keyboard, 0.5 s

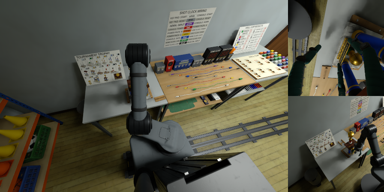R -24 745 459, 0 99 16, -97 -4 25, 105. Base. Head -17 56. Camera 1564, 0 83 56, 100 0 0

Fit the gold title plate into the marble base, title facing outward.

> f6 s2 j1 x3
